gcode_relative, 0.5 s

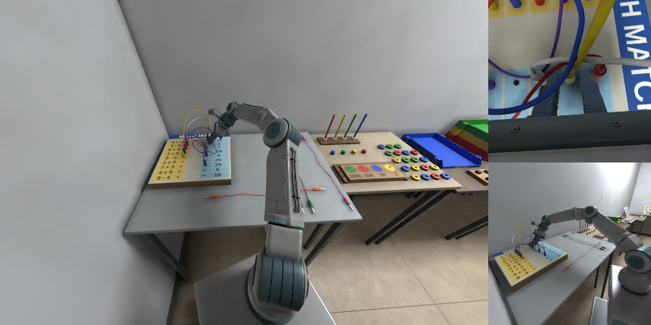R 753 0 66, 21 62 -75, 94 -33 0, 23. Base. Head -23 43. Camera 0 117 588, 67 -29 -68, -39 -92 0

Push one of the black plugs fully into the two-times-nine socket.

G91 G1 X-9.8 Y-26.9 Z32.8 A-0.8 B0.7 C-0.2 S23.1
